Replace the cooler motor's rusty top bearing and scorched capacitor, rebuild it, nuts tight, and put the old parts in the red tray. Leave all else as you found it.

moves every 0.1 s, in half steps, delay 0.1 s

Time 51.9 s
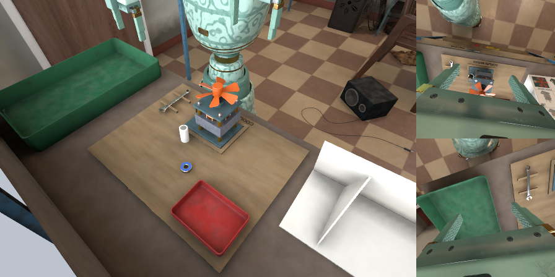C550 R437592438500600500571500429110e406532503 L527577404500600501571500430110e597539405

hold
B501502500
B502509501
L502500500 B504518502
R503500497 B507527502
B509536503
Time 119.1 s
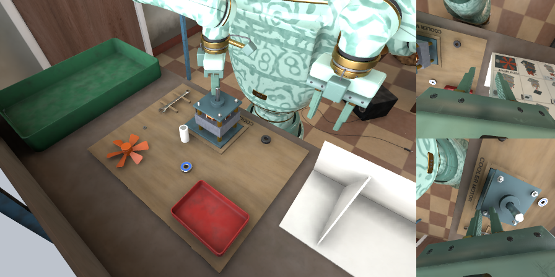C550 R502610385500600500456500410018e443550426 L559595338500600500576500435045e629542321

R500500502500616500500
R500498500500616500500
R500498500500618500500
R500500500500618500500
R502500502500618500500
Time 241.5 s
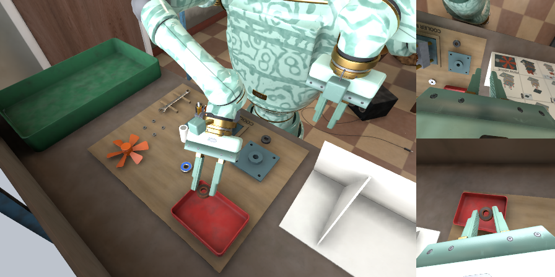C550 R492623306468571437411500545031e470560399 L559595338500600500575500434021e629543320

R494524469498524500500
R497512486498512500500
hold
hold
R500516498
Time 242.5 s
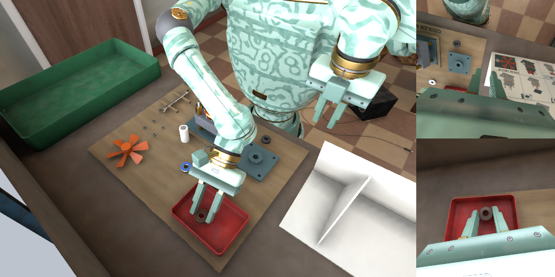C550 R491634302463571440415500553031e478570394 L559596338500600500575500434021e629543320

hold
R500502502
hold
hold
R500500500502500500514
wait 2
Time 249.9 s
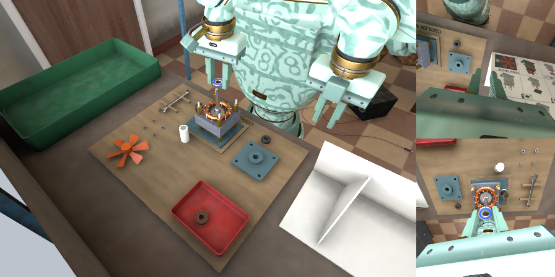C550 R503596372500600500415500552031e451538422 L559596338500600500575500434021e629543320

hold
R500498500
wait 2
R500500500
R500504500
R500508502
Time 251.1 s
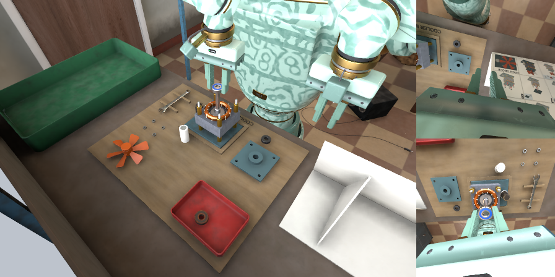C550 R503599372500600500415500552031e451539421 L559595338500600500575500434021e629543320

R500510500
R500512500
R500512502
R500510502
R500510500
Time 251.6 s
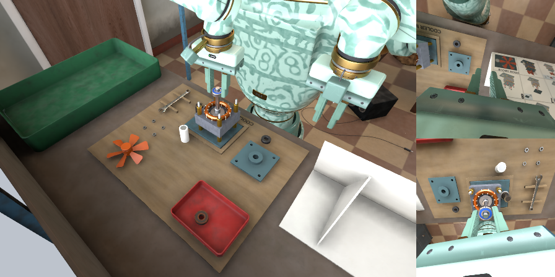C550 R503602372500600500415500552031e450541421 L559596338500600500575500434021e629543320

R500512500
R502512502
R500510502
R500510500
R500512500
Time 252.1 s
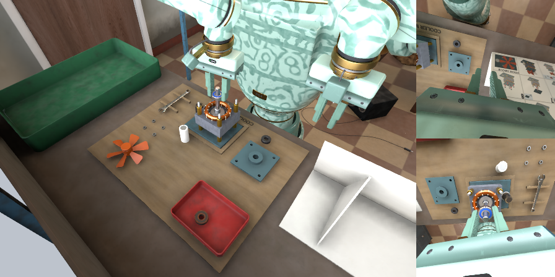C550 R503605372500600500415500552031e450543420 L559596338500600500575500434021e629543320

R500512500
R500510502
R500510502
R500512500
R500512500
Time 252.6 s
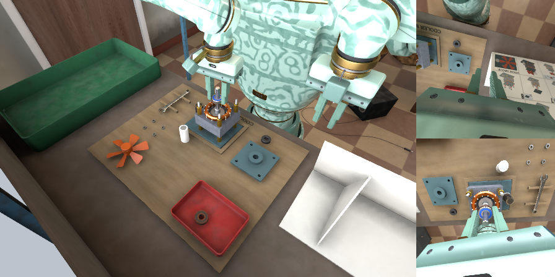C550 R503608372500600500415500552031e449545419 L559595338500600500575500434021e629543320

R500510500
R500510502
R500512502
R500512500
R500510500
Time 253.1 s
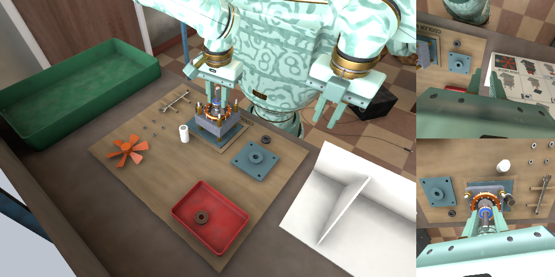C550 R503611372500600500415500552031e449546419 L559595338500600500575500434021e629543320

R500498500
hold
hold
hold
hold
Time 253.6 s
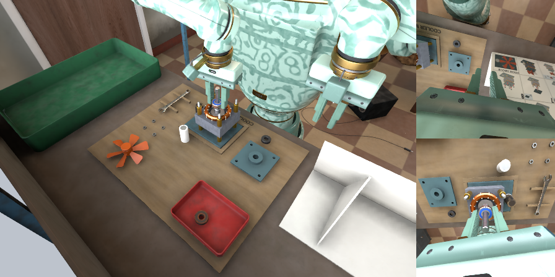C550 R503611372500600500415500552031e449546419 L559595338500600500575500434021e629543320

hold
R500498502500500500512
hold
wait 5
R502500500
hold
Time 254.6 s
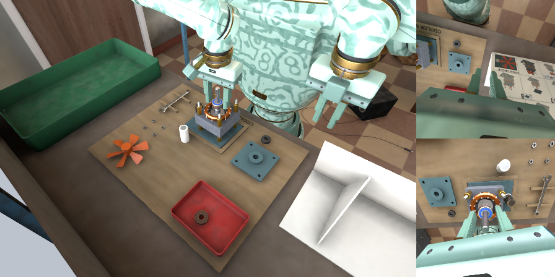C550 R503611372500600500415500552043e449546419 L559596338500600500575500434021e629543320

hold
hold
R500486502
R500476502
R500482502
hold
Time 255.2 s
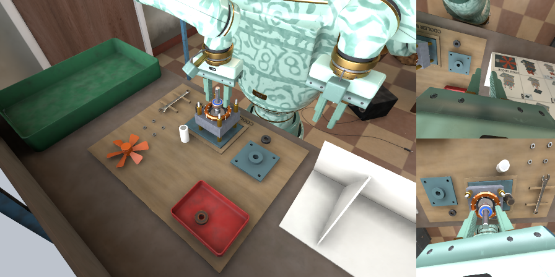C550 R503608372500600500415500552043e449544420 L559595338500600500575500434021e629543320

hold
R500498500500500500474
hold
hold
hold
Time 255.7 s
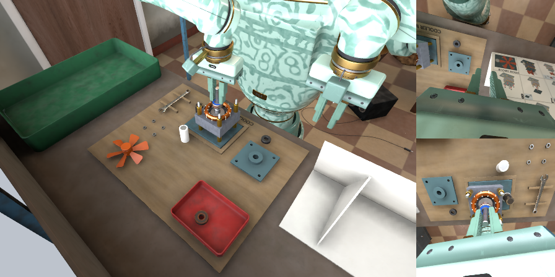C550 R503608372500600500415500552017e449544420 L559596338500600500575500434021e629543320

hold
R500506502
R500512502
R500514500
R500516500
R500522500
R500528500
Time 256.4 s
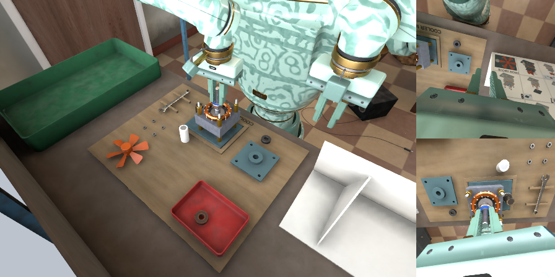C550 R503609372500600500415500552017e449545419 L559595338500600500575500434021e629543320

R500530500
R500530500
R500530500
R500530500
hold
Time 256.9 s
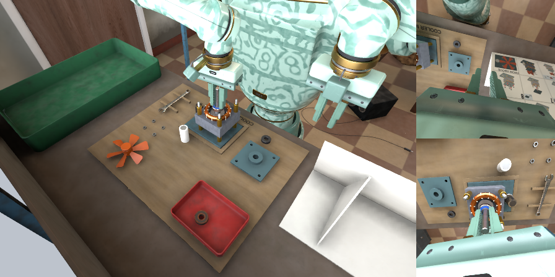C550 R503612372500600500415500552017e449547419 L559595338500600500575500434021e629543320

hold
hold
R498514500
R498500500
R500488500
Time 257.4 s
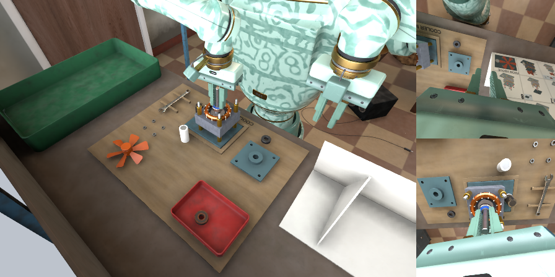C550 R503612372500600500415500552017e449547419 L559596338500600500575500434021e629543320

R500478502
R503482504
hold
R500498500
hold
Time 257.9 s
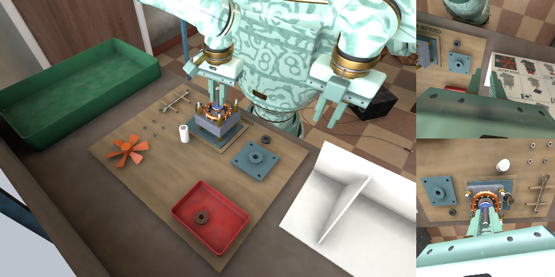C550 R503609372500600500415500552017e449545419 L559595338500600500575500434021e629543320

R500496500500500500529
R500478500498498500500
R500460500496492503500
R500454498487474506500
R499456494476454511500
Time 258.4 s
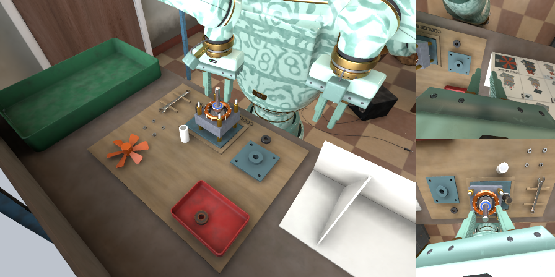C550 R503602372498600496410500544046e450540421 L559595338500600500575500434021e629543320

R497456494467442510500
R492456499465434509500
R478460512462432503500
R463470529461432499500
R444488551462432493500
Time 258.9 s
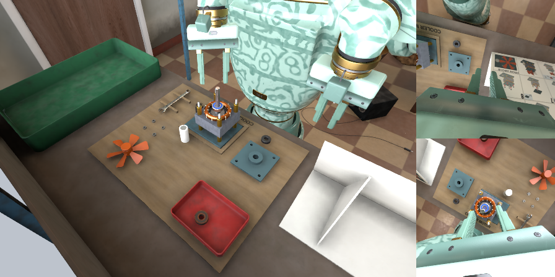C550 R498592374506593462401500486046e439540440 L559596338500600500575500434021e629543320

R434510563463434488500
R440546560467438486500
R452576550473442485500
R470588534479452486500
R480584524483462487500
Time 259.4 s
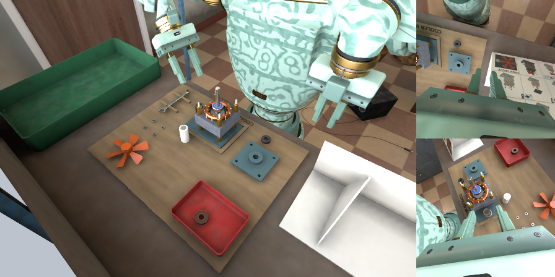C550 R485605387542576451423500436046e429566479 L558595338500600500575500434021e629543320

R489566516488474490500
R492546512493482493500e504518520
R497522505e501502504
Re500502500
R500500500
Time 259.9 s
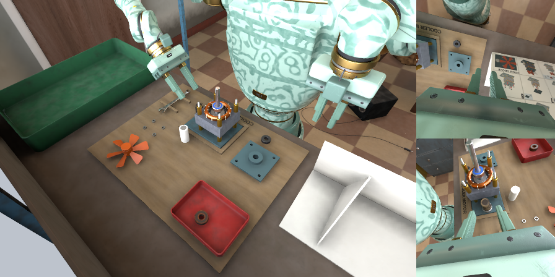C550 R483616390553571453433500426046e430572484 L559595338500600500575500434021e629543320

hold
R502502500
R511512492
R521524484
R526534477
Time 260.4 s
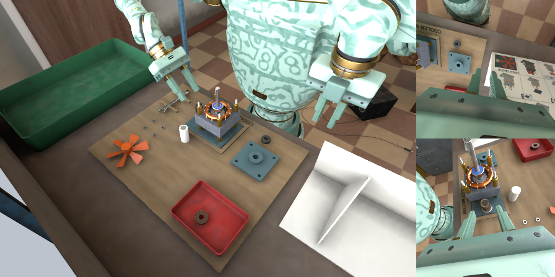C550 R486620387553571453433500426046e429573481 L559595338500600500575500434021e629543320

R528538476
R527534479
R523526483
R512514490
hold
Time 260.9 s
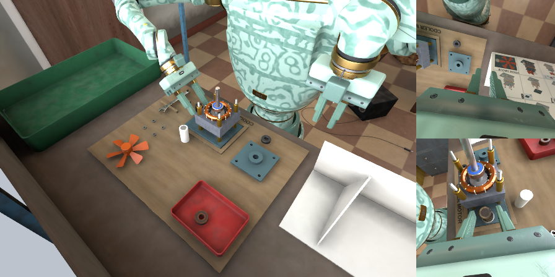C550 R491627383553571453433500426046e429577472 L559595338500600500575500434021e629543320

hold
hold
R500500502498500500460
R500500502500500500460
R500498502500500500460
hold
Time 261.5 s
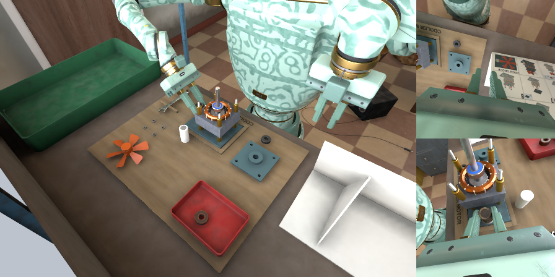C550 R491627383552571453433500426023e429578472 L559596338500600500575500434021e629543320

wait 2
R500494500
R500490500
R500486502
R500482502
R500482502
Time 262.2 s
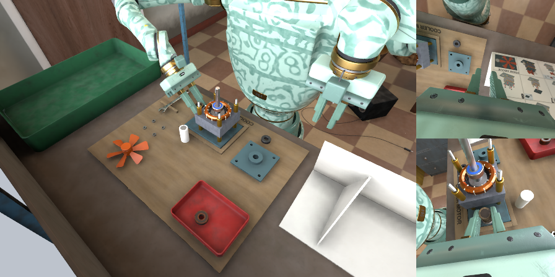C550 R491626383552571453433500426023e429577472 L558596338500600500575500434021e629543320

R500482502
hold
hold
hold
hold
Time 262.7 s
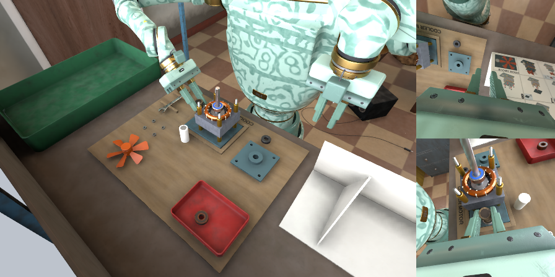C550 R491624383553571452433500426023e429576473 L558596338500600500575500434021e629543320

R500482498
R495464493
R480462479500504500500
R463470464500510500500e497480486
R445472445500516500500
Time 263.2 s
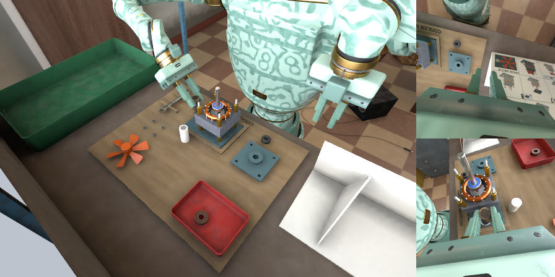C550 R485616377550571450429500429023e428573471 L559596338500600500575500434021e629543320

R432468429500518500500
R427466422498520500500
R431468415498522500500
R456478404500526500500
R487488395500526502500
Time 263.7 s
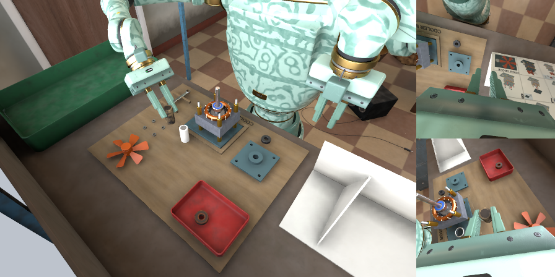C550 R470610357541571443418501442023e429570458 L558595338500600500575500434021e629543320

R519500395498526502500
R545510400498524500500e527490403
R558516406498522500500
R562516407498522500500
R562516407498522500500
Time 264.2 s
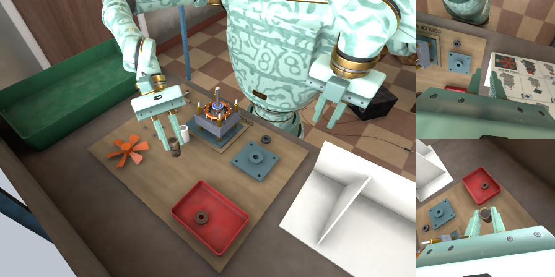C550 R482613328527571435407501463023e437568432 L559596338500600500575500434021e629543320

R562516407498520500500
R562516407498520500500
R561516409498522500500
R558516416498520500500
R553514425498518500500
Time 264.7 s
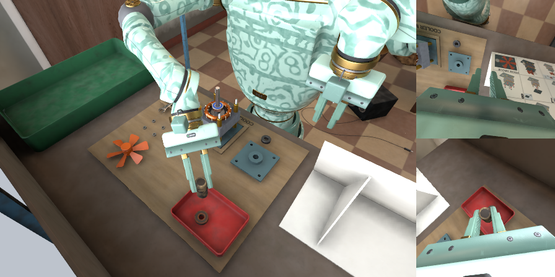C550 R496617306516571431402501478023e455571408 L559596338500600500575500434021e629543320

R540510442498514500500
R528506462498510500500
R515502481
hold
hold
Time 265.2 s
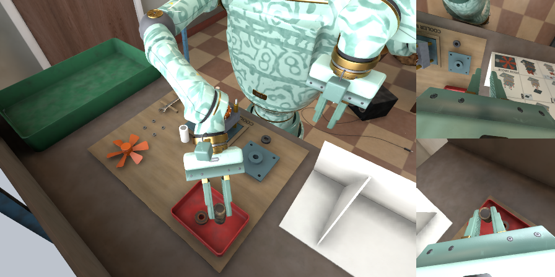C550 R502618296510570430401500486023e466572400 L559596338500600500575500434021e629543320

hold
hold
hold
R502498502
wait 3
R504516499
R506534499
R506540497500500502500
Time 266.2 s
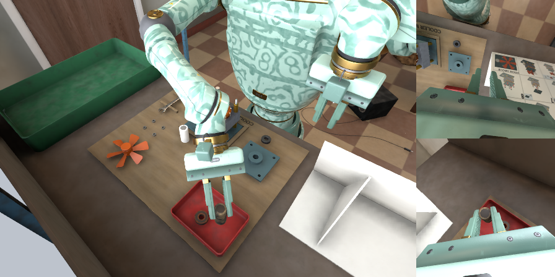C550 R503621296510570430401500486023e467575400 L559595338500600500575500434021e629543320

R504538497
R504528499
R502516502
R500506502
hold
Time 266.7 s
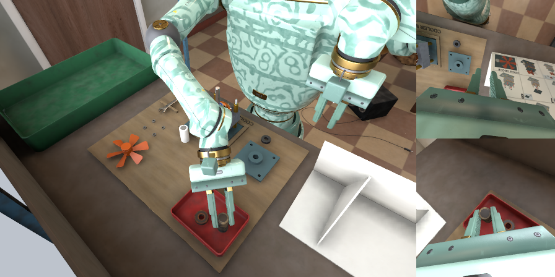C550 R503628296510571430401499486023e469578399 L559596338500600500575500434021e629543320

hold
R500500502
R500504502
R500506500
R500498500
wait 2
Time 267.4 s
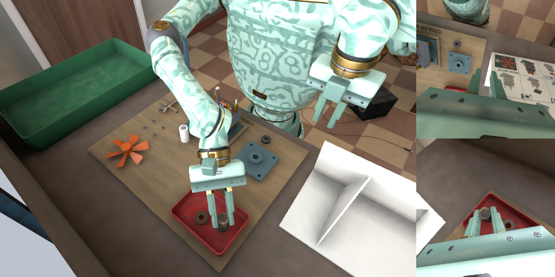C550 R503629296510571430401500486023e469578399 L559596338500600500575500434021e629543320

hold
hold
hold
R500500502500500500515
R500498502
hold
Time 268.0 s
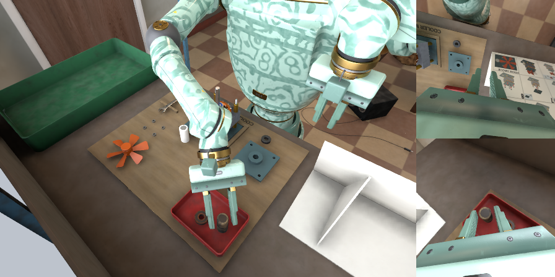C550 R503629296510571430401499486038e469578399 L559595338500600500575500434021e629543320

hold
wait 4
R501480506500500500508
R499460514
R493452528502496500500
R485458541502488500500
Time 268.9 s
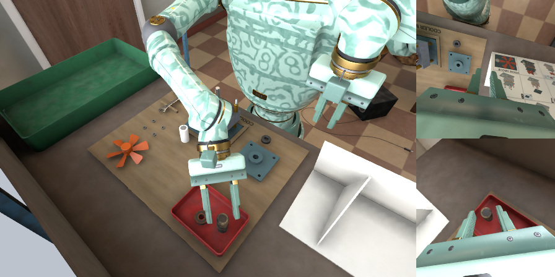C550 R503622299510571430401500485046e465574401 L559596338500600500575500434021e629543320

R476474559504480501500
R467490577506472501500
R460498591506466501500
R457500599507462503500
R456500604509462502500
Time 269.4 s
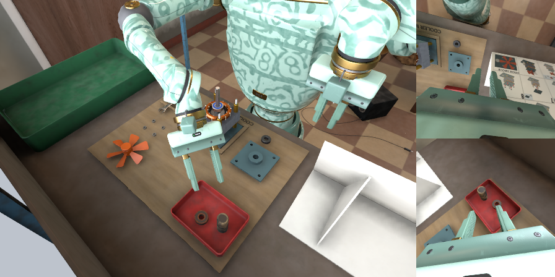C550 R494619319526574438408499460046e446571417 L558596338500600500575500434021e629543320

R456500604509462502500
R454500604507460505500
R454500604507460505500
R454500604507462505500
R454500604507462505500
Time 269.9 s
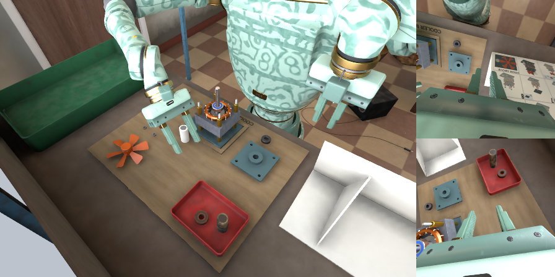C550 R482618347542579455427499432046e433570439 L558596338500600500575500434021e629543320

R457500595507464505500
R463500584505468503500
R473500564505476503500
R482500544505484503500
R490500522502492502500
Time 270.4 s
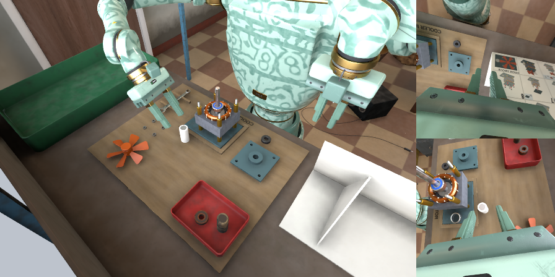C550 R473618366548582469446500416046e429569453 L558595338500600500575500434021e629543320

hold
hold
hold
R509516496
R521532490
R528542487
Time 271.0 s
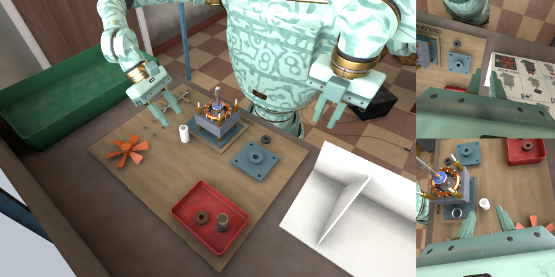C550 R475622366549582470447500415046e430570452 L558595338500600500575500434021e629543320

R528544487
R524540487
R521530490500500500500
R511516496
R504504499
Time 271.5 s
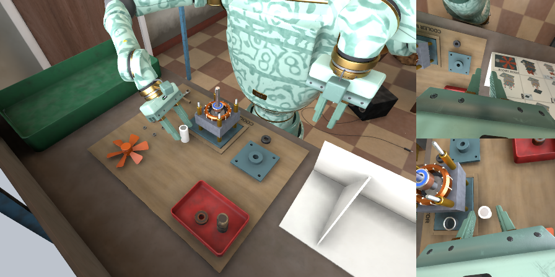C550 R480631363549582470447500415046e431575447 L558596338500600500575500434021e629543320

Re500492498
hold
hold
R500500502500500500460
R500500502500500500460
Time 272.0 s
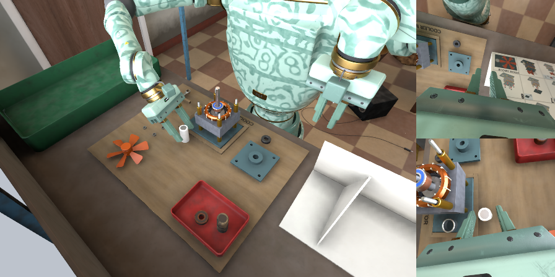C550 R480631363549582470447500415046e431574447 L559596338500600500575500434021e629543320

R500500500500500500460
hold
hold
hold
R500480502
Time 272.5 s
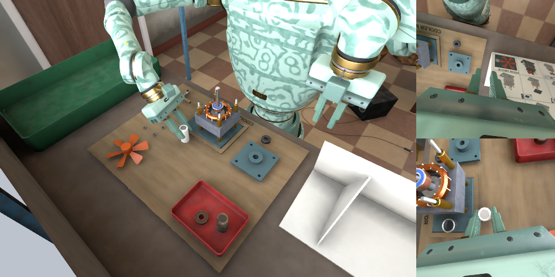C550 R480631363549582470447500415023e431574447 L559595338500600500575500434021e629543320

R500460502
R500442500500502500500
R503436504500504500500
R503446518500506500500
R505464538500510500500
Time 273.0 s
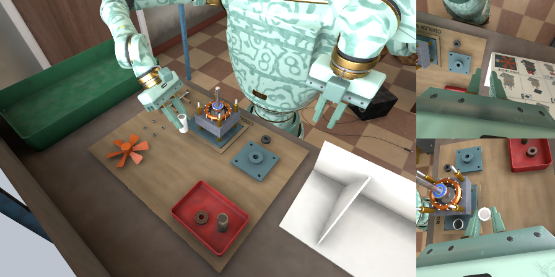C550 R480618364547582468445500417023e430568450 L559596338500600500575500434021e629543320

R505484562500512500500
R508496578500512500500
R509506584500510500500
R509514582502510500500
R508518564502508498500
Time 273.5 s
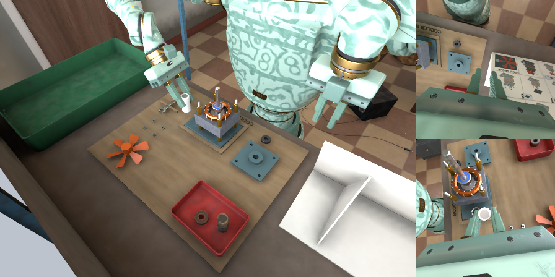C550 R482617383543582463436500423023e428567469 L559596338500600500575500434021e629543320

R505516540500506500500
R502510520
hold
hold
hold
R513504492
